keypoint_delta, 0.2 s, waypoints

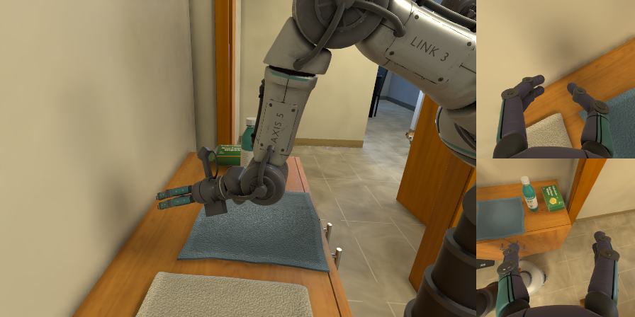R 395 22 747, -69 67 26, 25 -11 96, 83, tips 0 -50 96, 8 49 97, -8 49 97. L -111 236 380, -88 39 25, 42 44 80, 26, tips 0 19 96, 8 -18 97, -8 -18 97. Camera 371, 0 38 92, 100 -1 0

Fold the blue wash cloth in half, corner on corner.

R500500500 L504509510502516483507524477t500500500i500500500m500500500
